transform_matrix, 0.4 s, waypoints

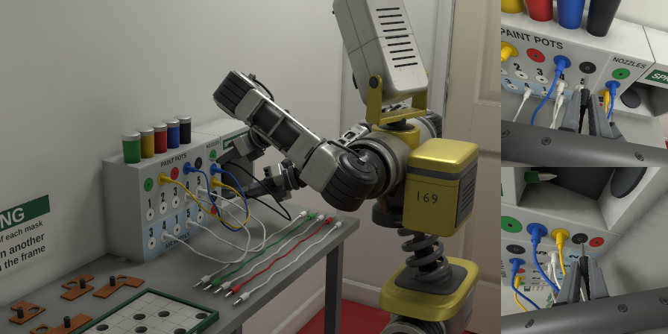R 528 -153 105, 83 46 -33, 0 -58 -82, 13. L 529 -51 235, 82 0 -57, 0 -100 0, 13. Base. Camera -439 1338 756, 51 -80 -31, -84 -54 0
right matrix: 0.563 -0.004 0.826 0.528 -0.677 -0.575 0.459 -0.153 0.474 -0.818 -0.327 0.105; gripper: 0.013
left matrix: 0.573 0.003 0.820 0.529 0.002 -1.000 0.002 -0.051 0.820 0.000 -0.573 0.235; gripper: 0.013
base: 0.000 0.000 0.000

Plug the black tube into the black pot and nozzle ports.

right matrix: 0.572 -0.001 0.820 0.553 -0.672 -0.575 0.468 -0.127 0.471 -0.818 -0.330 0.092; gripper: 0.000
left matrix: 0.573 -0.006 0.820 0.554 -0.003 -1.000 -0.005 -0.050 0.820 0.000 -0.573 0.216; gripper: 0.000
